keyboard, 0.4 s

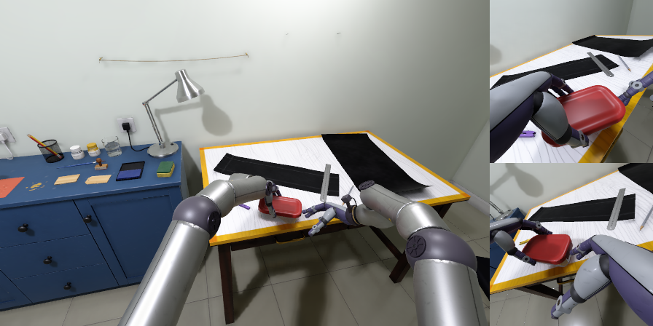R 239 653 600, -79 62 -7, 12 25 96, 106, tips 17 -12 136, 28 115 137, 6 116 138, -11 31 88. L 123 650 692, 43 90 -3, -22 7 -97, 91, tips 16 1 137, 28 -107 138, 5 -106 138, -17 -106 134. Camera 1464, 0 55 84, 100 0 0

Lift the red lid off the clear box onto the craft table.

R> d11 f19 w52 i14 e6 j14 L> s1 x14
